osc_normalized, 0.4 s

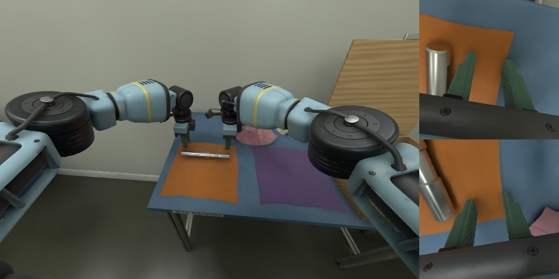R 652 -31 31, 1 -1 -100, 100 0 1, 31. L 652 151 25, -1 0 -100, 100 -1 -1, 32. Base. Head 5 42. Camera 207 7 450, 74 7 -67, 9 -100 0

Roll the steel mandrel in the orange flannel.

[0.001, -0.001, -0.031, 0.000, 0.000, 0.000, 0.44, 0.001, 0.002, -0.030, 0.000, 0.000, 0.000, 0.43, 0.000, 0.000, 0.000, 0.000, 0.000]
